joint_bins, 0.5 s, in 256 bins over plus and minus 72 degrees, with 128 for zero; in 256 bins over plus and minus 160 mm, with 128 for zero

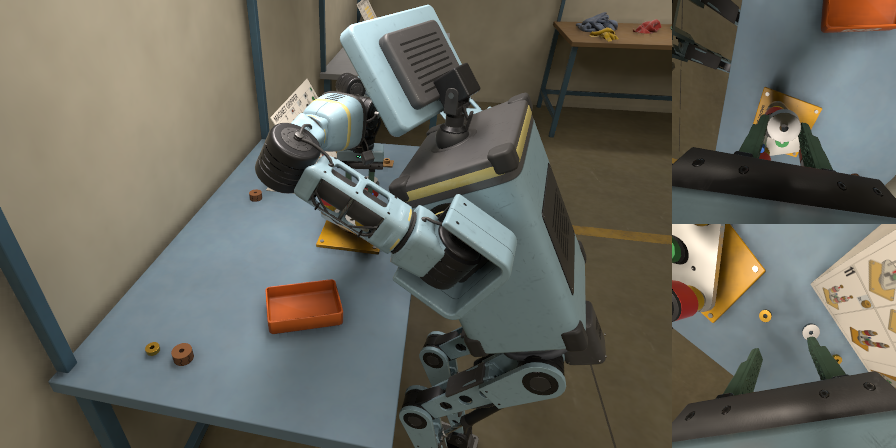R joints 138 57 -95 107 103 -97 -25, 482 -299 156, -1 0 -100, 97 -26 -1, 64. L joints 148 12 -91 113 -62 85 28, 341 -13 197, 0 0 -100, 95 32 0, 42. Torso joints 371. Base. Camera -20 932 774, 34 -76 -56, -91 -41 -1

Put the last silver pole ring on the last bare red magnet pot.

111 130 123 111 114 142 108 148 127 119 127 119 127 127 128 74 128 128 128 128
